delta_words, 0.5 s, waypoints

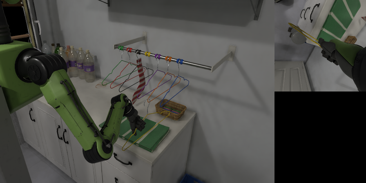R 62 672 845, 80 46 -39, -8 71 70, 0, tips 54 100 78, 23 46 56, 5 45 53, -12 42 47. Base. Camera 1733, 1 46 89, 100 -2 0

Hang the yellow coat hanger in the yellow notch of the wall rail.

R left 75 up 5 away 93 tipaway 3 ccw 15 tipleft 8t501500500i500502500m500502500r499502500 B500500500
